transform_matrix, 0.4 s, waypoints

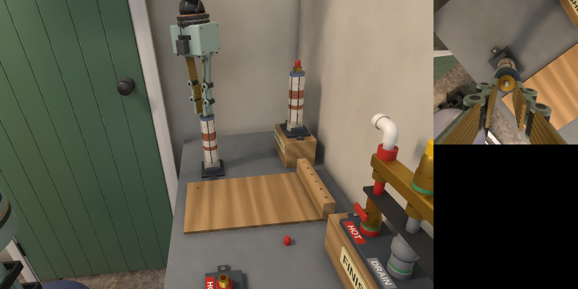R 707 247 241, 0 0 -100, 70 -71 0, 26. Base. Camera 737 -580 534, 0 89 -46, 100 -5 -9
matrix: 0.713 0.701 -0.004 0.707 0.701 -0.713 -0.001 0.247 -0.003 -0.002 -1.000 0.241; gripper: 0.026
base: 0.000 0.000 0.000

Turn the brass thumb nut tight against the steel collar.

matrix: 0.990 0.141 -0.004 0.705 0.141 -0.990 0.001 0.252 -0.004 -0.002 -1.000 0.241; gripper: 0.014
